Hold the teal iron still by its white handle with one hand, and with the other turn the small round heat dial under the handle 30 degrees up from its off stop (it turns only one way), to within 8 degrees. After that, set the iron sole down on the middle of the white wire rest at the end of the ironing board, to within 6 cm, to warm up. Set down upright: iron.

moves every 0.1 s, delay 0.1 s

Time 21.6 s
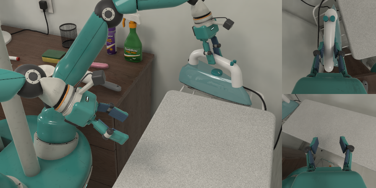C536 R491621389581559505505501400065e382580349 L566634494536592485431515429029e475592493

hold
hold
L499500500500500500526
hold
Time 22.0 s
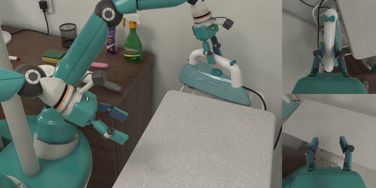C536 R491621389581559505505501400065e382580349 L566634495536592484430515430029e475592494

hold
hold
hold
hold
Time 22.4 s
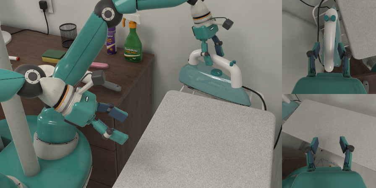C536 R491621389581559505505501400065e382580349 L566634495536592484430515430055e475592494

L500499500500500501506
L497491501
L493482503500500500516
L488470505
L484463506500500500515
